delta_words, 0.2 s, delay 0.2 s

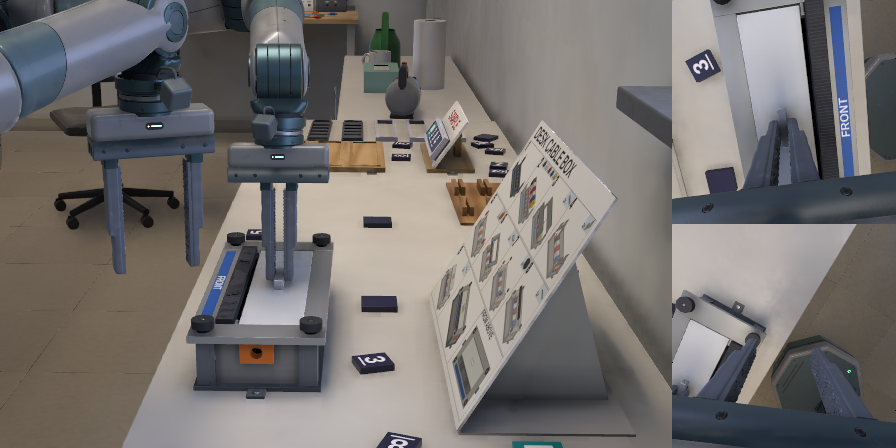R -197 361 1099, 0 100 0, -94 0 -34, 70. L -72 445 1301, 0 99 -12, -100 0 2, 11. Base. Camera 533, 0 28 96, 100 0 0

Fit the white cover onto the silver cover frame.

R right 0 L left 2 down 3 away 4 tipaway 0 close 11 B500500500
